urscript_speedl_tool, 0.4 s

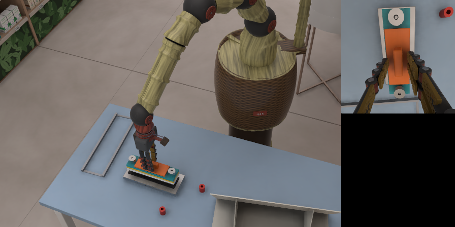R -186 1371 1043, 0 100 1, -41 1 -91, 40. Base. Camera 1489, -6 72 69, 100 8 0

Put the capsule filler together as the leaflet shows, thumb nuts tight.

speedl(in_tool([0.002, -0.001, -0.066, -0.03, -0.01, 0.00]), a=5)
rq_move(178)
set_base([0.000, 0.000, 0.000])
